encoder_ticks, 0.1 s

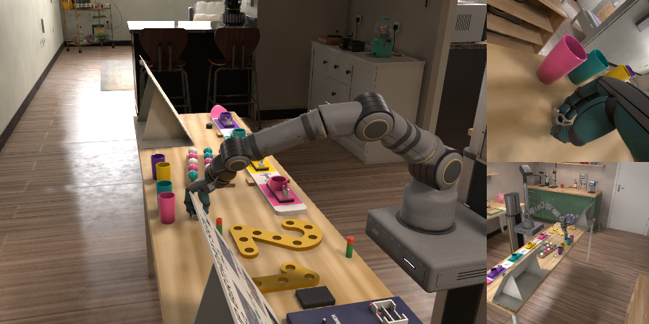R joints -12 50 -30 69 -10 40 58, 638 -136 16, 1 -1 -100, 57 -82 2, 19, tips 12 23 104, 17 56 105, 3 55 105. Torso joints 430. Base. Camera 844 947 589, -27 -89 -36, -96 28 2
1916,2619,1708,2834,1935,2500,2706,19,12,23,104,17,56,105,3,55,105,430,0,0,2048

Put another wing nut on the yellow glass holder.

1915,2623,1708,2835,1935,2495,2709,12,12,27,104,17,51,105,3,50,105,430,0,0,2048
